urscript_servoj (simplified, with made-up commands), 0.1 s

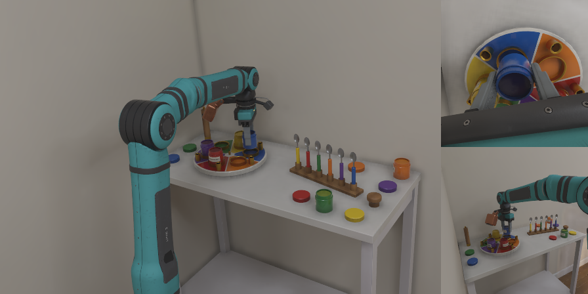R joints 32 5 96 0 79 -106, 607 -345 944, -1 0 -100, -96 29 1, 51. Base. Camera -1040 -204 1690, 91 -2 -42, -7 -99 -11
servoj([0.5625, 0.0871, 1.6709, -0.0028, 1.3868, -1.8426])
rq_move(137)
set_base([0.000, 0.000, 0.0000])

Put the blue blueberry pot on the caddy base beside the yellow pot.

servoj([0.5597, 0.0914, 1.6779, 0.0002, 1.3668, -1.8441])
rq_move(165)
